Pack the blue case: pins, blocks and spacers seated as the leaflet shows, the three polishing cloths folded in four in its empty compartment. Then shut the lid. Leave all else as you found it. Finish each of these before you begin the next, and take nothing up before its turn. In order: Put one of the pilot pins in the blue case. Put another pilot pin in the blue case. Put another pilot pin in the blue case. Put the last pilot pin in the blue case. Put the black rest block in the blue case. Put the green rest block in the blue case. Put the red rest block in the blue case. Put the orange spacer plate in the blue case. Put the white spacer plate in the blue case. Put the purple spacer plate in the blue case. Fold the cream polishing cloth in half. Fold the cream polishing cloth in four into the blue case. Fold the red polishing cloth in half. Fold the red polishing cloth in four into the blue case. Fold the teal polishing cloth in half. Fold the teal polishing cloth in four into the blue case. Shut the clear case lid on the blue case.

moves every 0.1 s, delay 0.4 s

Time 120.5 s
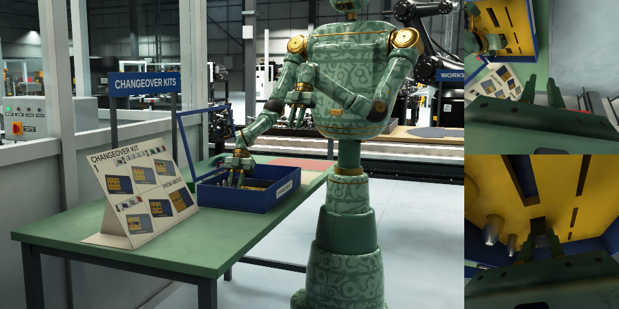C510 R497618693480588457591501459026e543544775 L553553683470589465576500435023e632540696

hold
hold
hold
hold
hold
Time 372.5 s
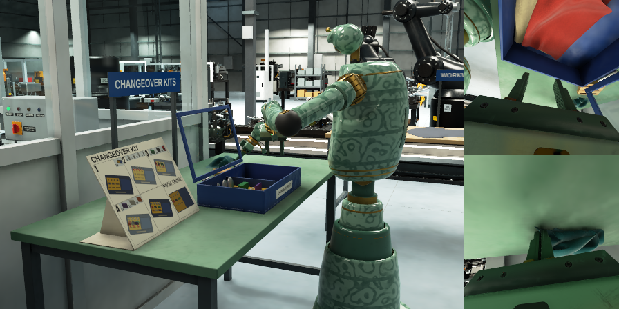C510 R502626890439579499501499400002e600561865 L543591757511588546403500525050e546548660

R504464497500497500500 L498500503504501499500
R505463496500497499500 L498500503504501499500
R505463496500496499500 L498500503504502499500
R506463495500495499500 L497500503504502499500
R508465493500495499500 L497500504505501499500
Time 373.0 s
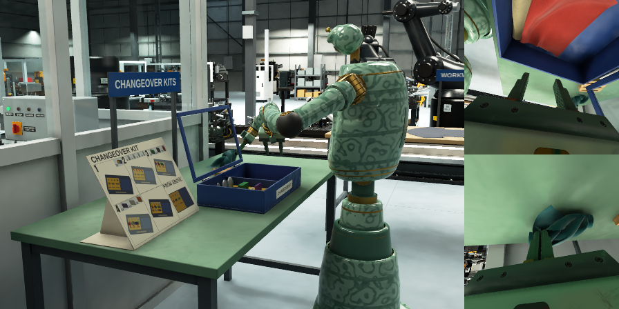C510 R503612890439579499502500400002e606558872 L542591759514585550404500527050e547549659

R511465492500494499500 L498500504505501499500
R514467490501492499500 L498500503504501499500
R515468488501491499500 L497500503504501499500
R517470487502491499500 L498500503504501499500
R519471486502491499500 L498500503504502499500
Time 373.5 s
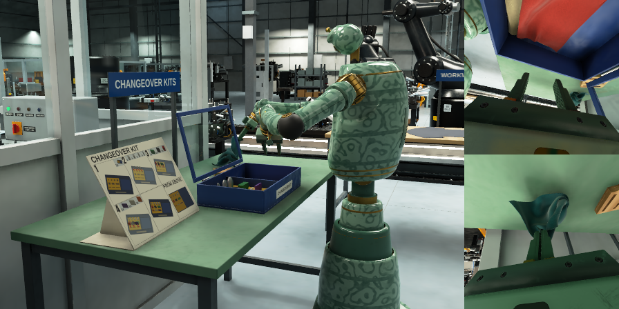C510 R506592887440580495509501400002e611551878 L541591761517581556404500529050e548550659

R521473485503490499500 L497500504504502498500
R522474484503489499500 L497500504504501498500
R524477483503488500500 L497501504504501499500
R525479481503487500500 L498501503504501499500
R527481480504486499500 L498500503504501499500
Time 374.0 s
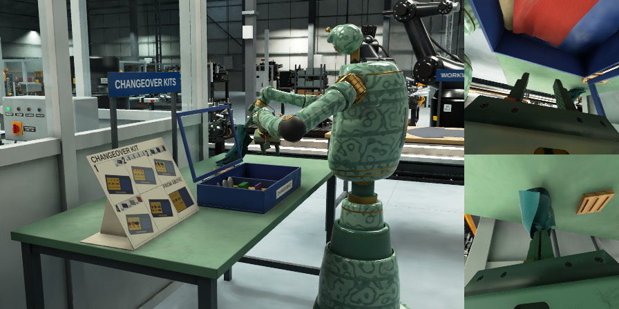C510 R514577882442581490522504403002e618545884 L540592762520577561405499531050e549552659

R527483479504485499500 L497500504504502499500
R527485478504484500500 L496501504504502498500
R528487477504484501500 L497501504504501498500
R529489477504484501500 L497501503504501499500
R529490477504484500500 L497501503504501499500
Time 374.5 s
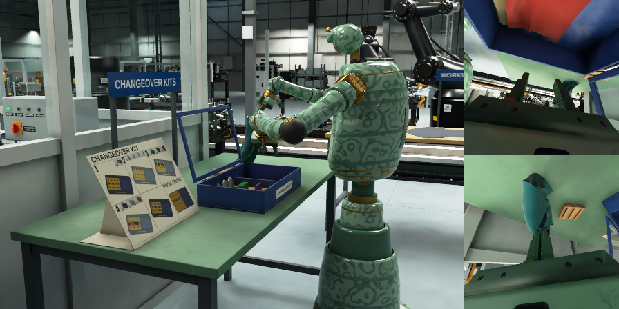C510 R528564872446582483544511411002e626539889 L538592764524571567406500534050e550554659

R526492479504485500500 L497501504504501498500
R523494481503486501500 L497501503503501498500
R518496485502489501500 L498500502503501499500
R513496489501492501500 L499500502
R507498494
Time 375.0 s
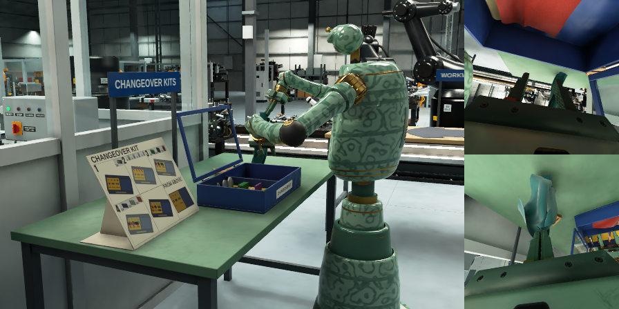C510 R543558860450583476567519428002e636535892 L536593766528565571407500537050e550557661

R502499498500498500500
hold
hold
hold
hold
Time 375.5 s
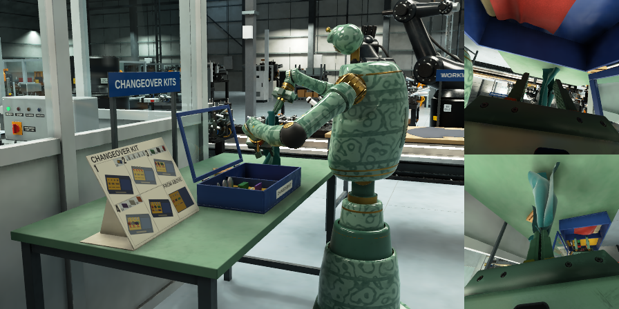C510 R551556853454584471577523441002e641533892 L535593768530561573408500538050e550559662

R500499500 L500498500
R500494499e501492500 L500494500e501496500
R501487499e502485499 L501488500e503490501
R502480500e502481498 L501481499e505484502
R502476500e501479498 L501476499e505480502
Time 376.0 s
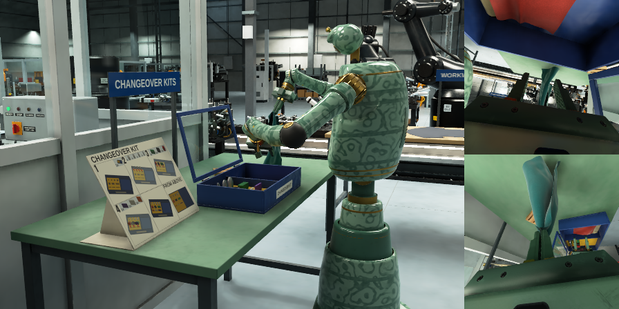C510 R551556853454584471578522441002e640533892 L535593768530561573408500538050e550559662

R500472500e500476498 L501472500e503478501
R500473500e499477498 L500474500e502478501
R500477500e500479498 L500477500e503480501
R500479499e501480498 L500479500e503481501
R500479499500500501500e501480498 L501479500e503481501
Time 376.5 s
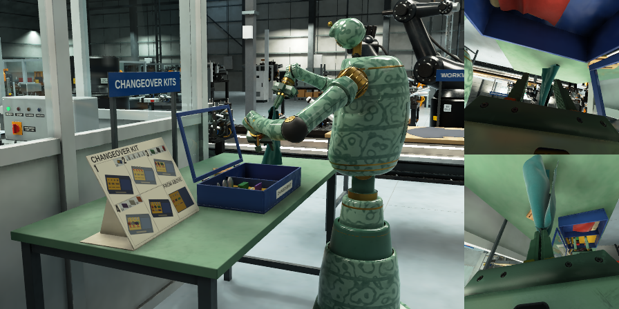C510 R551548853454584471578522441002e641525892 L535585768530561573408500538050e552552663

R500479500e501480498 L501479500e503481501
R500479500e501480498 L500479500e503480501
R501479500e500479498 L500479500e503480501
R501479500e500479499 L500479499e503480501
R500479500e500479499 L500479500e502480501
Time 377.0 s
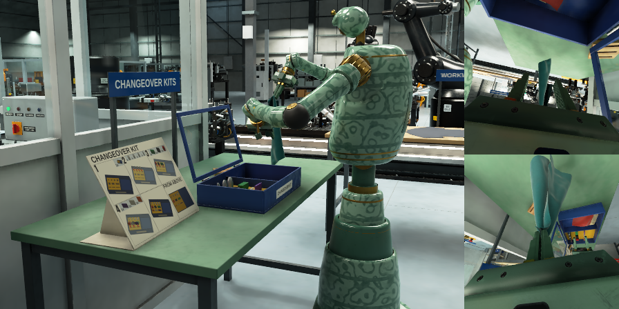C510 R551535853454584471578523441002e641514891 L535573768530561573408500538050e553541664

R500480500e499479499 L500480500e502481501
R500482500e500481499 L500482500e503483502
R500486500e501482499 L501486500e504485502
Re501488499 L501492500e503491502
hold
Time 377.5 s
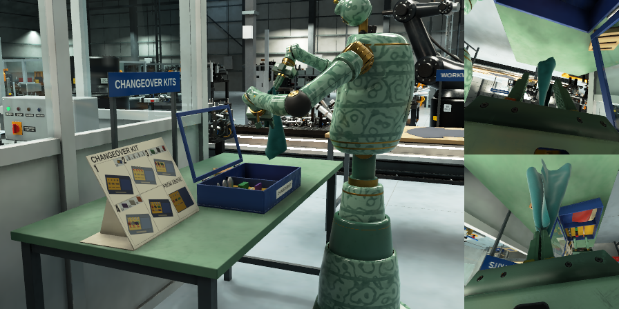C510 R551524853453583471578523441002e641503890 L535561768530561573407500538050e555530664

L500500500
R500498500
hold
hold
hold
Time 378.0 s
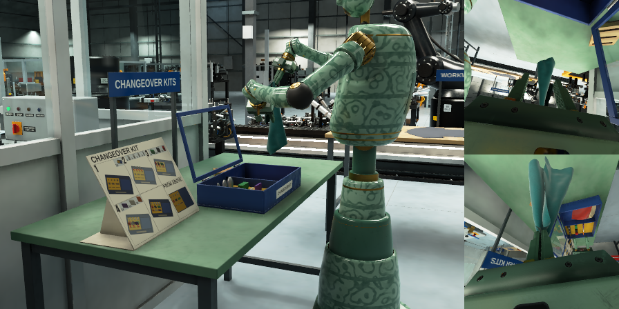C510 R551518853453584471578523441002e642495890 L535556768530561573408500538050e556524665

hold
R500499499500500499500
hold
R501500500
R501500500
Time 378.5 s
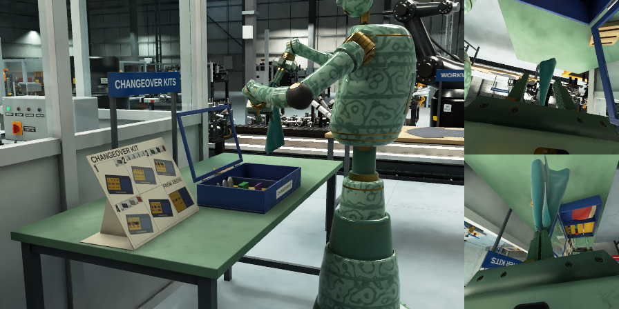C510 R551518853453583471578523441002e642495890 L535556768530561573408500538050e556524665

hold
hold
hold
hold
hold
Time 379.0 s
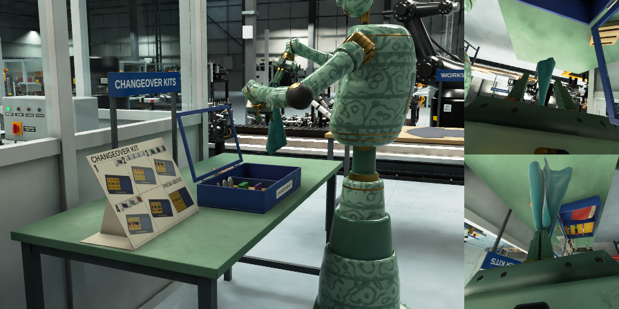C510 R551518853454584471578522441002e641495890 L535556768530561573407500538050e556524665

hold
hold
hold
hold
hold
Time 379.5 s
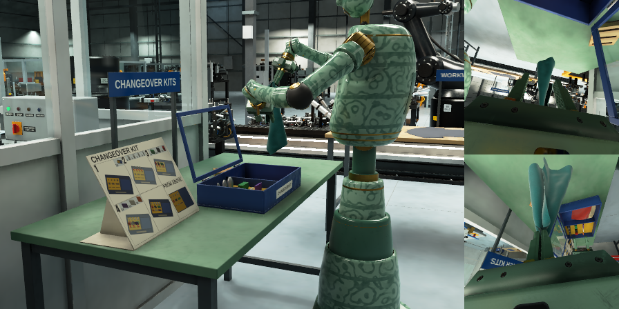C510 R551518853454584471578522441002e641495890 L535556768530561573407500538050e556524665

hold
hold
hold
hold
hold
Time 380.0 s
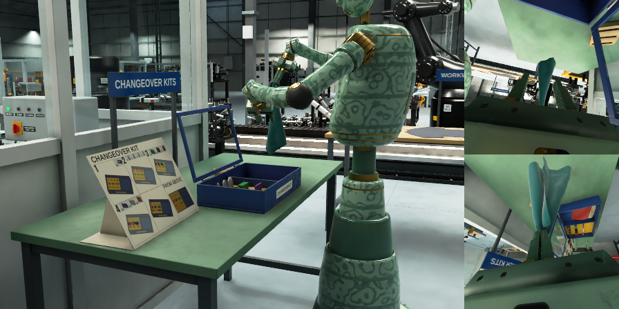C510 R551518853454584471578522441002e641495890 L535556768530561573408500538050e556524665

hold
hold
hold
L500500500500500500510
R500499501499502499500 L501501501
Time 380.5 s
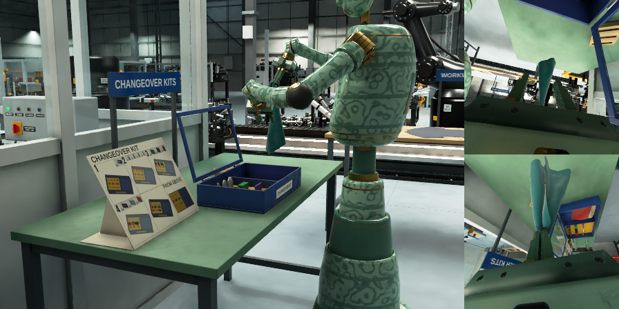C510 R551518853454584471578522441002e641495890 L535556768530561573408500538050e556524665

R500499501498505498500 L502501503501499500500
R499499502497508497500 L503503505
R499500502495510495500 L504504506502498499500
R499500503493513494500 L504505508502497499500
R498499503493514494500 L504505509502497499500
R498498503493515495500 L505505510502497500500
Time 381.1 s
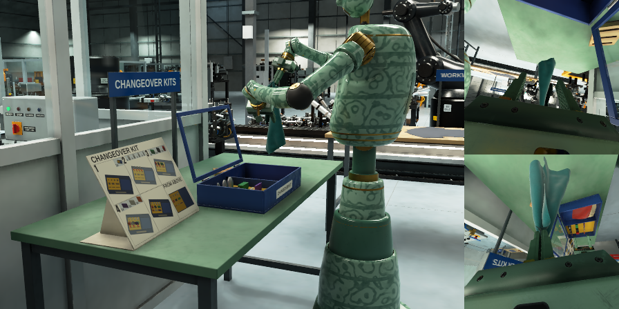C510 R551518853454584471576520438002e641495890 L535556768529561573407500537060e556525665

R498499503492515495500 L505506509502497500500
R498499504492515495500 L504505509502498499500
R498499503492515495500 L504506510502498499500
R498499503493515494500 L504506510502497500500
R498499503493515494500 L504506509502497500500
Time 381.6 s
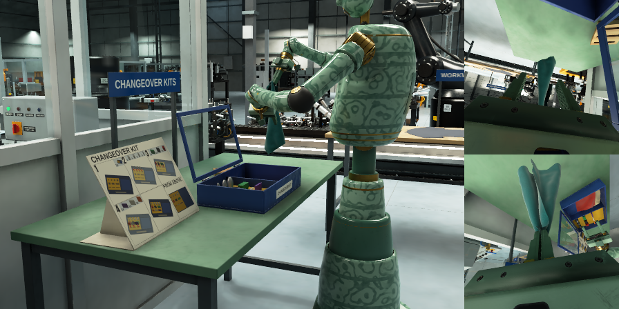C510 R550518855456585472560505420002e639494890 L537559773527558577406500533060e558528667

R498499503492515495500 L504505509502497499500
R499499503492515495500 L504506509
R499499503493515494500 L504505509502498500500
R498499503493515494500 L504505510502497500500
R498499503493515495500 L504506509502497500500
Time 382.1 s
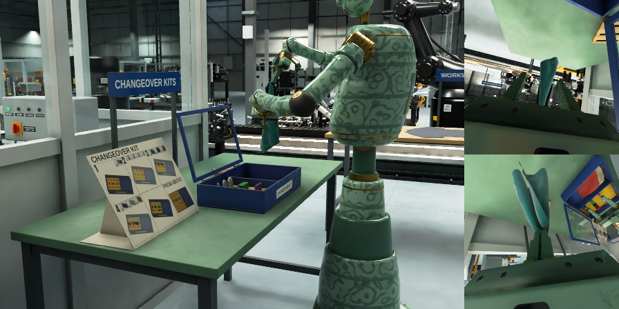C510 R548518857457586472535488407002e638493890 L539562778524555580404499529060e560532670

R499499503493515495500 L504506509502497499500
R499499503493515495500 L504506509502497499500
R498499502493515495500 L504506509502498500500
R498499502492515494500 L504506509502498500500
R499499502492515494500 L504505510502497500500
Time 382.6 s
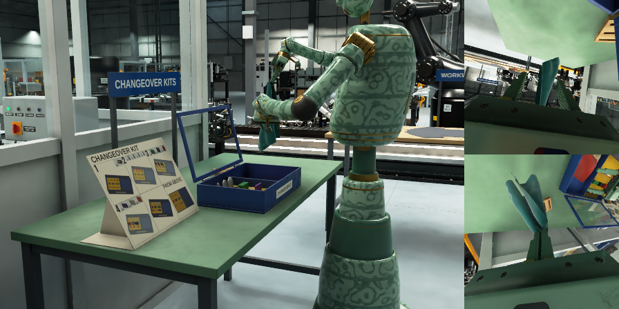C510 R547517858457586472507472404002e637492890 L541565783521552583403500524060e562536672

R499499503493515495500 L504506509
R499499503493515495500 L504506509502498500500
R499499503493515495500 L504505509502497500500
R498499502493515495500 L503506509502497500500
R498499502493516495500 L504506509502498499500
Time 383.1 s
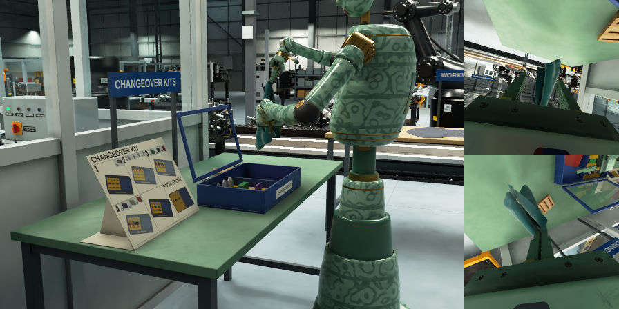C510 R546517860459587472477460411002e636491890 L543569788517549586402500520060e565540676

R499499502493516495500 L504506510502498499500
R499499503493515495500 L504505510501497500500
R499499503493515495500 L504506509502497500500
R499499502493515494500 L504506508502498500500
R499499502493515494500 L503505509502498500500
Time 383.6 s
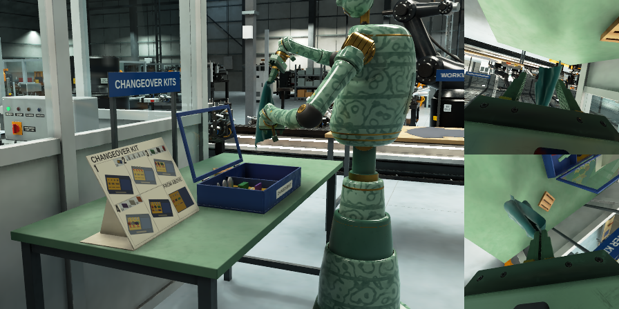C510 R545517861459587472452453426002e636489890 L544572793514546588401500516060e567543679

R498499502494515495500 L503505510502498500500
R498499502494516495500 L504506509502497500500
R499499502493516495500 L504506509
R499499502493515495500 L503506509501498500500
R499499503493515495500 L503506509502497500500
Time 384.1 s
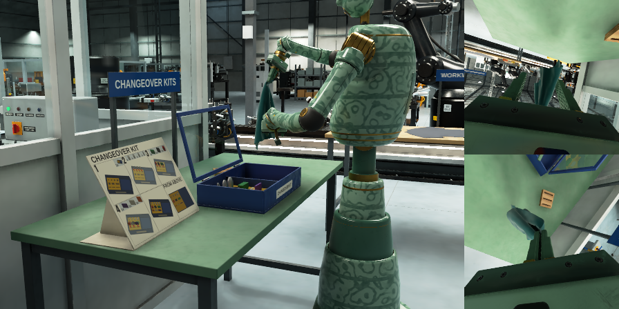C510 R545517863460587472427451452002e635488889 L546575799511543590401500512060e570547683

R498499503493515495500 L504506509502497500500
R499499502493514496500 L504505508502498500500
R499499501494512497500 L503504507
R499499501496509498500 L502503505501499500500
R499499501497507498500 L501503504501499500500
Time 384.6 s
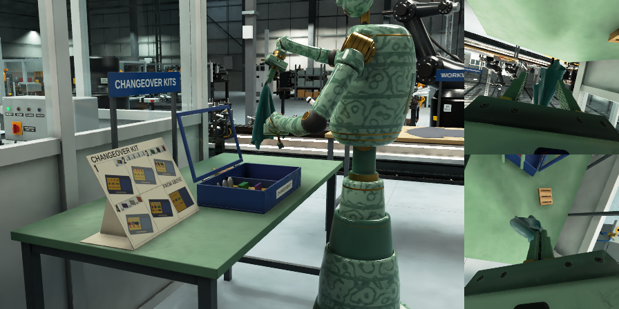C510 R544517864461588473412455482002e634487889 L548579804506540592400500507060e574550687

R500500500498504499500 L501502502
hold
hold
hold
hold
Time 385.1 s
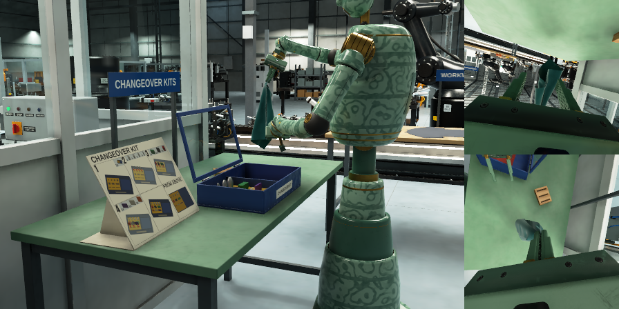C510 R543516865460587472409460504002e634486889 L549581807504537593400500505060e576551690

hold
hold
L500500499
hold
hold
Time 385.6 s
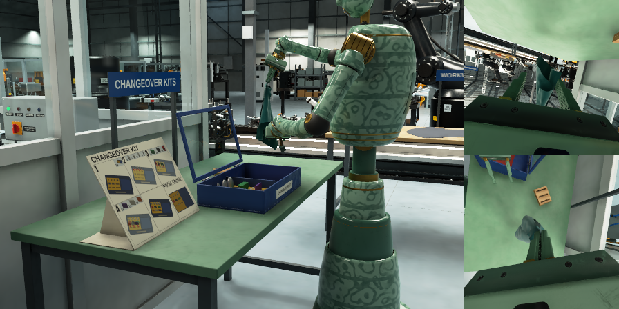C510 R543516865460587472409460506002e634486889 L549581808504537593400500505060e576552691

hold
hold
hold
hold
hold
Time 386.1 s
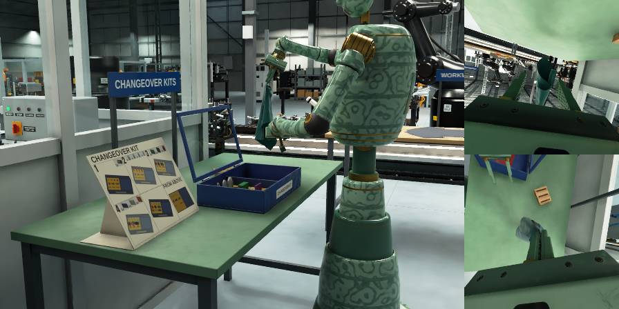C510 R543516865460587472409460505002e634486889 L549581807504537593400500505060e576552690

hold
hold
hold
hold
hold
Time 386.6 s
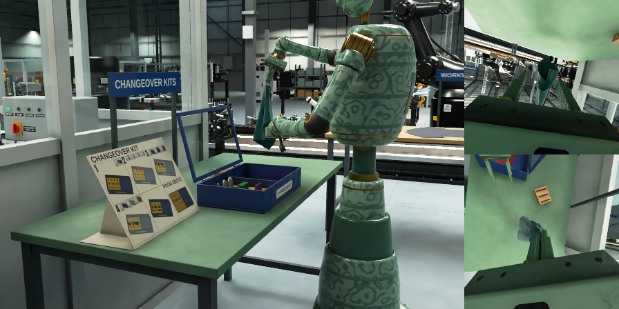C510 R543516865460587472409460505002e634486889 L549581807504537593400500505060e576552690

hold
hold
hold
hold
hold
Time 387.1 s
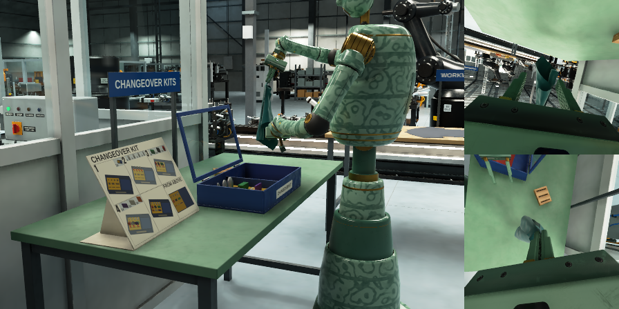C510 R543516865460587472409460505002e634486889 L549581807504537593400500505060e576552690

hold
hold
hold
hold
hold
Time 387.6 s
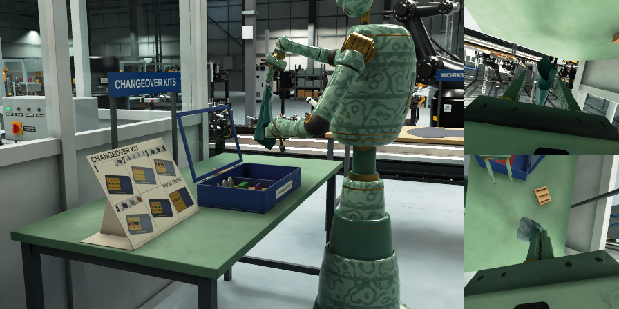C510 R543516865460587472409460505002e634486889 L549581807504537593400500505060e576552690

hold
hold
hold
hold
hold
